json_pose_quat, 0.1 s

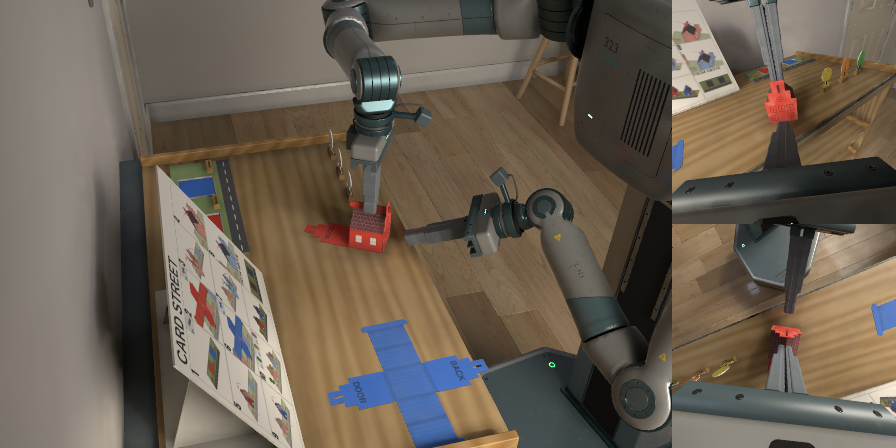R 462 -223 98, 0 0 -100, 64 77 0, 1. L 398 -170 39, 70 -58 -42, -64 -77 0, 0. Base. Camera 956 751 908, -31 -72 -62, -92 40 0
{"right": {"position": [0.462, -0.223, 0.098], "rotation": [0.001, 0.342, 0.940, -0.001], "gripper": 0.001}, "left": {"position": [0.398, -0.170, 0.039], "rotation": [0.181, 0.793, -0.287, 0.506], "gripper": 0.000}, "base": [0.000, 0.000, 0.000]}

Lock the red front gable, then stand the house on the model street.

{"right": {"position": [0.462, -0.223, 0.103], "rotation": [0.001, 0.330, 0.944, 0.000], "gripper": 0.000}, "left": {"position": [0.398, -0.170, 0.037], "rotation": [0.181, 0.793, -0.287, 0.505]}}
